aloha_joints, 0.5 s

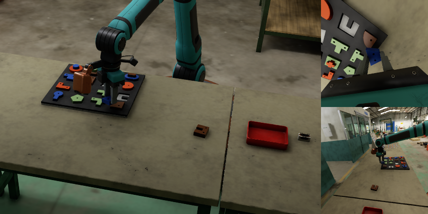R joints 24 14 90 0 76 26, 733 -292 73, 0 0 -100, 76 64 0, 33. Camera 2238 -70 1040, -84 -2 -55, -7 100 6
[0.411, 0.241, 1.569, 0.004, 1.330, 0.458, 0.30]

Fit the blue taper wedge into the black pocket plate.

[0.456, 0.169, 1.662, 0.003, 1.312, -0.266, 0.21]
